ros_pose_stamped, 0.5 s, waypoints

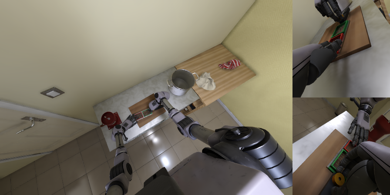R 378 -219 49, 2 0 -100, 0 100 0, 30, tips 15 24 124, 22 69 125, 5 70 125, -11 40 66, -27 38 59. L 373 45 -8, 7 -14 -99, -38 91 -15, 29, tips 55 -104 74, 30 -143 97, 5 -153 102, -20 -144 97, -44 -119 89. Base. Head -32 69. Camera 208 -30 1006, 31 -19 -93, -53 -85 0
right_pose: {position: {x: 0.3784, y: -0.2193, z: 0.0493}, orientation: {x: -0.001, y: 1.000, z: 0.000, w: 0.009}}
right_gripper: {position: 0.0303}
right_thumb: {thumb_x: 0.0148, thumb_y: 0.0241, thumb_z: 0.1244}
right_index: {index_x: 0.0225, index_y: 0.0690, index_z: 0.1252}
right_middle: {middle_x: 0.0050, middle_y: 0.0697, middle_z: 0.1254}
right_ring: {ring_x: -0.0113, ring_y: 0.0403, ring_z: 0.0657}
right_little: {little_x: -0.0270, little_y: 0.0375, little_z: 0.0594}
left_pose: {position: {x: 0.3734, y: 0.0455, z: -0.0081}, orientation: {x: -0.194, y: 0.978, z: -0.074, w: 0.022}}
left_gripper: {position: 0.0291}
left_thumb: {thumb_x: 0.0551, thumb_y: -0.1039, thumb_z: 0.0744}
left_index: {index_x: 0.0303, index_y: -0.1428, index_z: 0.0968}
left_middle: {middle_x: 0.0050, middle_y: -0.1533, middle_z: 0.1020}
left_ring: {ring_x: -0.0201, ring_y: -0.1445, ring_z: 0.0974}
left_little: {little_x: -0.0437, little_y: -0.1195, little_z: 0.0888}
base: {forward: 0.0000, left: 0.0000, turn_left: 0.000}
head: {pan: -0.557, tilt: 1.201}

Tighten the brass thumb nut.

right_pose: {position: {x: 0.3776, y: -0.2201, z: 0.0480}, orientation: {x: -0.383, y: 0.924, z: -0.001, w: 0.000}}
right_gripper: {position: 0.0239}
right_thumb: {thumb_x: 0.0148, thumb_y: 0.0266, thumb_z: 0.1243}
right_index: {index_x: 0.0225, index_y: 0.0680, index_z: 0.1252}
right_middle: {middle_x: 0.0050, middle_y: 0.0684, middle_z: 0.1254}
right_ring: {ring_x: -0.0113, ring_y: 0.0403, ring_z: 0.0667}
right_little: {little_x: -0.0270, little_y: 0.0375, little_z: 0.0604}
left_pose: {position: {x: 0.3692, y: 0.0491, z: -0.0152}, orientation: {x: -0.196, y: 0.979, z: -0.048, w: 0.010}}
left_gripper: {position: 0.0140}
left_thumb: {thumb_x: 0.0552, thumb_y: -0.1039, thumb_z: 0.0744}
left_index: {index_x: 0.0303, index_y: -0.1436, index_z: 0.0960}
left_middle: {middle_x: 0.0050, middle_y: -0.1316, middle_z: 0.1199}
left_ring: {ring_x: -0.0205, ring_y: -0.1444, ring_z: 0.0974}
left_little: {little_x: -0.0445, little_y: -0.1218, little_z: 0.0855}
base: {forward: 0.0001, left: 0.0001, turn_left: 0.000}
